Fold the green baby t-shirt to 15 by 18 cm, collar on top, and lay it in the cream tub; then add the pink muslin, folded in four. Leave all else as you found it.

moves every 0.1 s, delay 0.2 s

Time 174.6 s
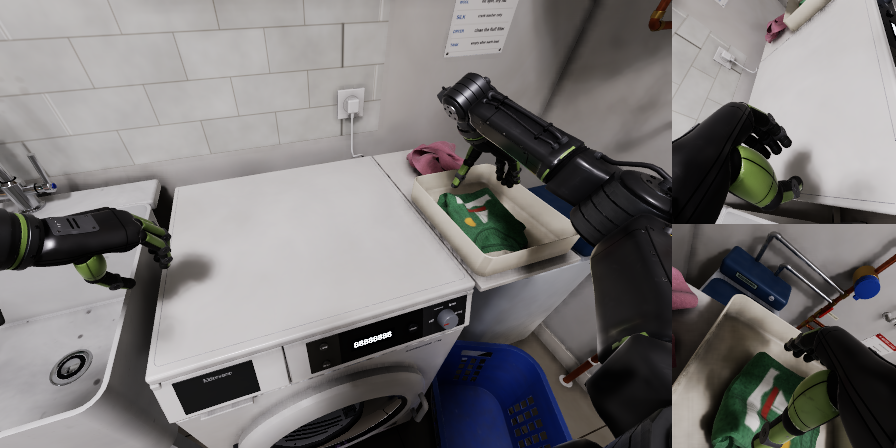C542 R586593391500600500598500519096t515488623i521605624m504606626r487607622l472604602e593557318 L431584317498598522430514430035t515478624i521428625m504429625r488428622l473426609e370550230 E482542

R499512500
R499512499
R500512499
R500513499
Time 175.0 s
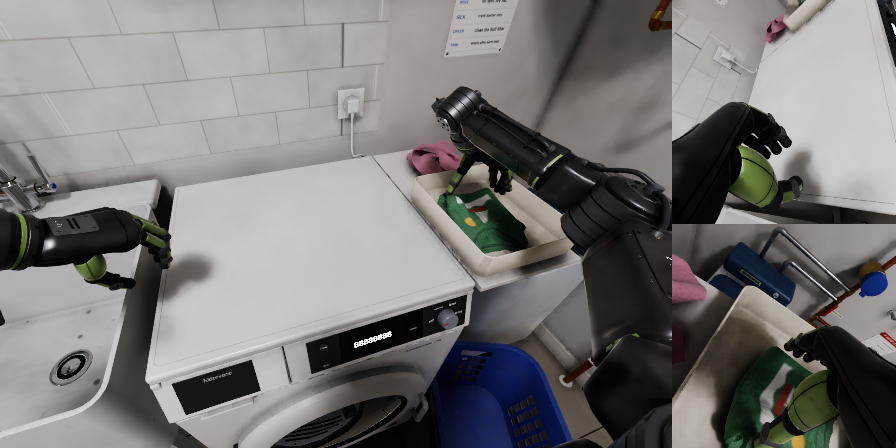C542 R584599392500600500598500519096t515488623i521605624m504606626r487607622l472604602e591559318 L431584317498598522430514430035t515478624i521428625m504429625r488428622l473426609e370550230 E482542

R500513499
R500513499
R500511499
R500509499
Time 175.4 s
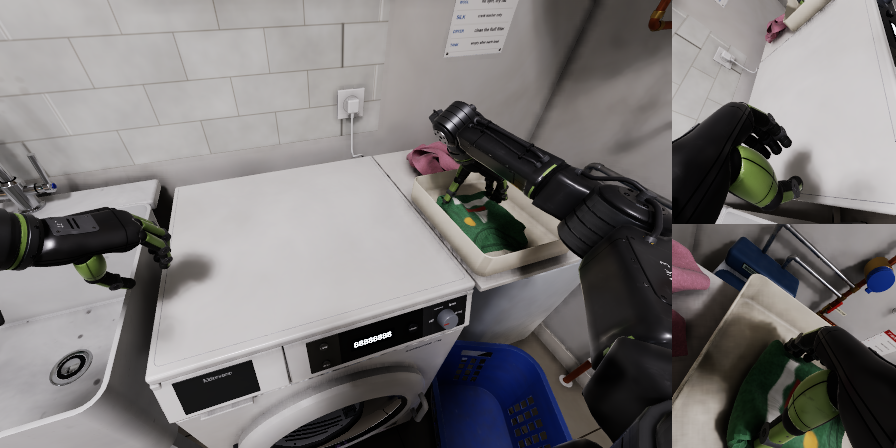C542 R584605392500600500598500519096t515488623i521606624m504606626r487607622l472604602e592562318 L431584317498598522430514430035t515478624i521428625m504429625r488428622l473426609e370550230 E482542

R500507499
R499504499
R499502499
Rt500499500
